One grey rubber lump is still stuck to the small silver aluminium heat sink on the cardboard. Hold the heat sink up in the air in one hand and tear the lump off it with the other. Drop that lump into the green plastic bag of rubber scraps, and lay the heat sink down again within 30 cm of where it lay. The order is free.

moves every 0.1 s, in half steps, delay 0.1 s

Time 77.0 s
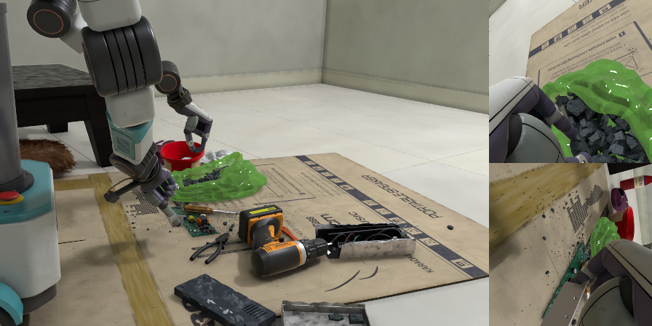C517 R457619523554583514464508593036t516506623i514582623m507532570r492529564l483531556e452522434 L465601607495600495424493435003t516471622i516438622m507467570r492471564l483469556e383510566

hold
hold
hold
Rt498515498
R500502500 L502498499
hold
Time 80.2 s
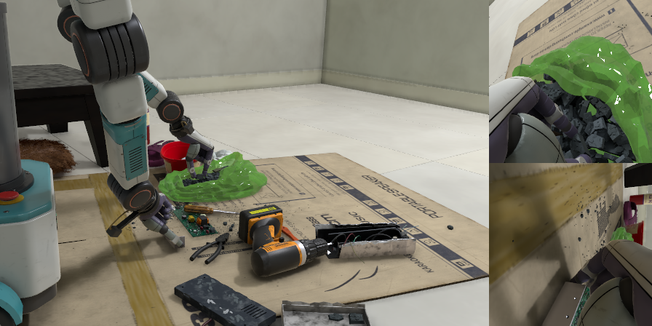C517 R457632522560576522455509589039t515504623i514584623m507532570r492529565l483531556e444521451 L466620607495600495424493436006t516473623i516436623m507467570r491471565l483469556e402514562

Rt500495500i500504500 Lt500504500i500495501m500500501r501500500l500500501
Rt500493499i501510498m500501508r500500504l500500506 Lt499508500i499490501m500498505r500500505l500501505
Rm499502509r499502510l500500505 Lm500499510r500501506l500500509
Rt501498500m499502509l499501509 Lt500503500m500500510r499499509l500499510
Rt500501500m499503509r499501505l500500505 Lm500499509l500499505
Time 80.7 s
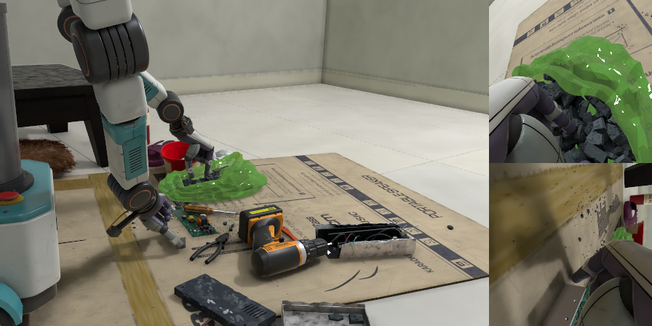C517 R457632522560576522455509589051t515497622i515594621m507534577r492529571l483531561e444521451 L466621607495600495424493436018t515480622i515427623m507466577r492472570l482469562e402514562

Rt500503500m500502507r500501505l499501507 Lm500497505r500498505l500499502
Rm500502506r500501503l500501505 Lm500497504l500499502
Rr500501503l500501505 L500500500m500499503r500499503l500499505
Lm500500503
Rm500500501
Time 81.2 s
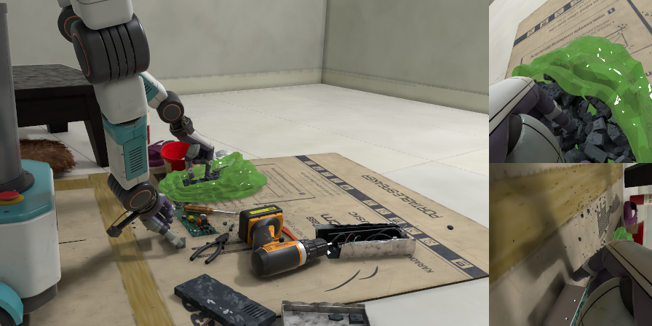C517 R457632522560577523455509589050t515500622i515595621m506536586r491531578l482532569e444521451 L466621607495600495424493435019t515479622i515426623m507464585r492469577l482468568e402514562

R500500500 L500500500
hold
Ll500500501
hold
hold
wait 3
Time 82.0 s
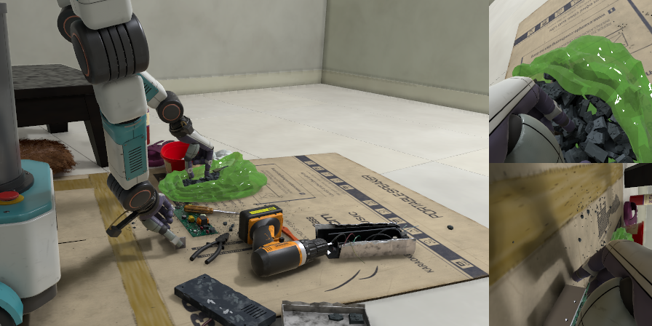C517 R457632522560576523455509589050t515500622i515595621m506536587r491531578l482532570e444521452 L466621607495600495424493435019t515479622i515426623m507464587r491469578l482468570e402514562

hold
R500500500 L500500500
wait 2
R497496499 L500492500
R497486499 L499476498
R499474498 L497456499
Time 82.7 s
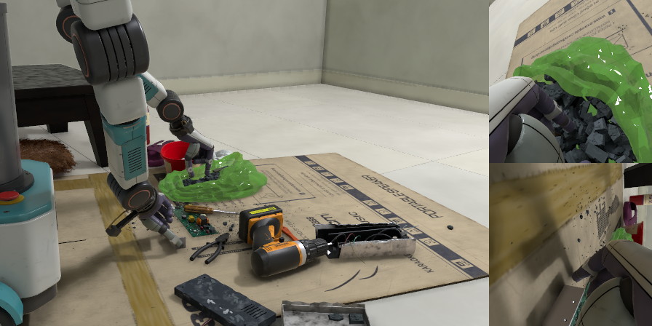C517 R456632522560577522455509589050t515500622i515595621m506536587r491531578l482532570e444521451 L466619607495600495424493435019t515479622i515426623m507464587r491469578l482468570e401514562

R500462500 L497434499
R501450497 L497426499
R499440492 L497436497
R496436486499500498500 L497452497
R492444486 L499474498
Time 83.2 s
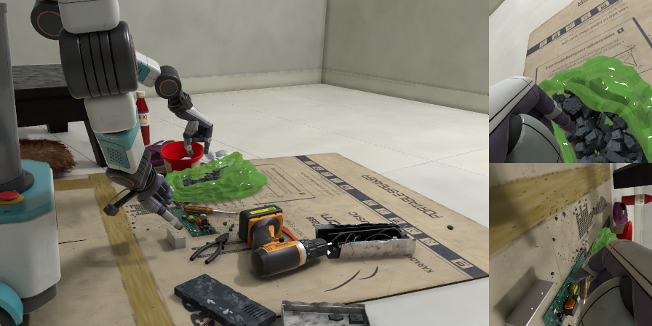C517 R456619521560577522455509589050t515500622i515595621m506536587r491531578l482532570e445524432 L465603607495600496424493435019t515479622i515426623m507464587r491469578l482468570e386511565

R490456487
R494476492
R498492496 L500500500
hold
hold
hold
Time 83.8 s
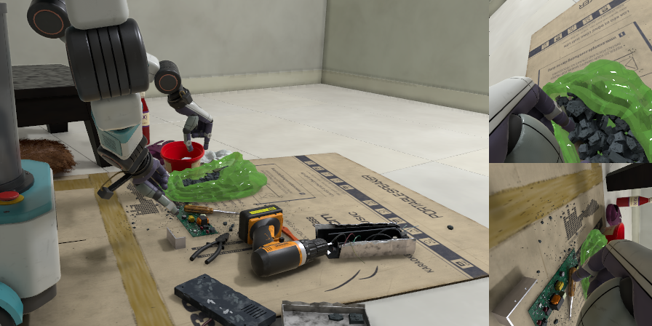C517 R454611518561576522455510589050t515500622i515595621m506536587r491531578l482532570e450523423 L465601607495600495424493435019t515479622i515426623m507464587r491469578l482468570e383510565

hold
hold
hold
hold
hold
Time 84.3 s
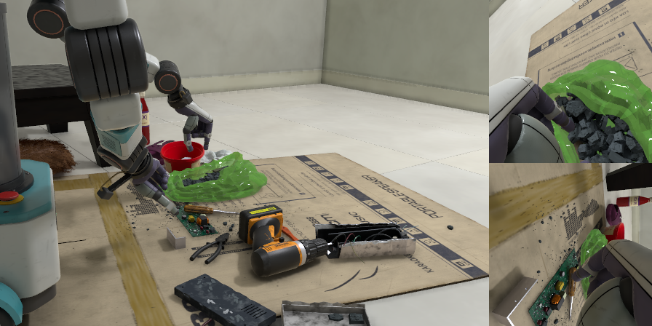C517 R454611518561576522455510589050t515500622i515595621m506536587r491531578l482532570e450523423 L465601606495600495424493436019t515479622i515426623m507464587r491469578l482468570e384510565

R500500500 L500500500
R499500503 L499500503
hold
R500500500 L500500500
hold
L501500497
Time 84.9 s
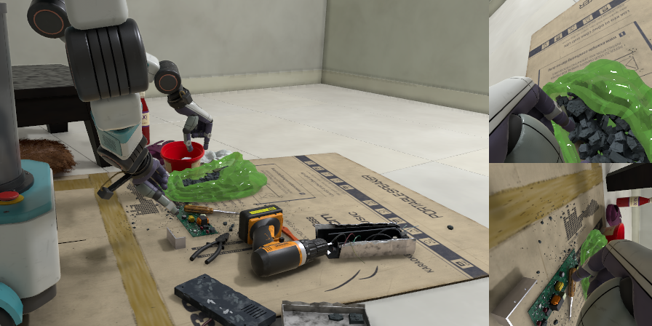C517 R454611519561576522455510589050t515500622i515595621m506536587r491531578l482532570e450523423 L465601607495600495424493435019t515479622i515426623m507464587r491469578l482468570e384510565

hold
hold
hold
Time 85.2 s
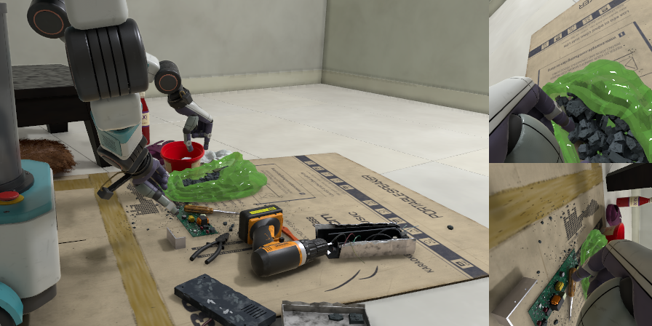C517 R454611519561576522455510589050t515500622i515595621m506536587r491531578l482532570e450523423 L465601607495600495424493435019t515479622i515426623m507464587r491469578l482468570e384510565

hold
hold
hold
hold
hold
hold
hold
hold
hold
hold
hold
hold
hold
hold
hold
hold
hold
hold
hold
hold
L500500500
hold
hold
hold
hold
L502500499
hold
L500500500
done
